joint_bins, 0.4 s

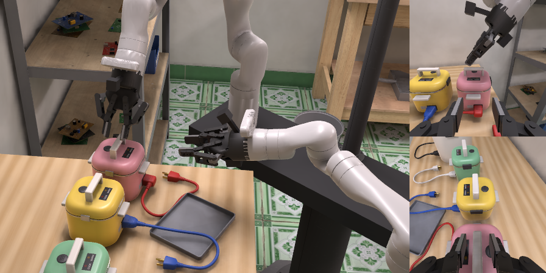R joints -19 15 0 116 -55 32 88, 562 -360 189, 57 26 -78, 42 -91 0, 35. L joints -1 91 -92 118 -19 -54 103, 467 -201 168, 42 -88 -24, -90 -43 0, 44. Camera 1289 468 979, -64 -49 -59, -63 77 4

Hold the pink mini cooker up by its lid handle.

122 147 114 131 98 112 161 106 128 128 128 128 128 128 128 132
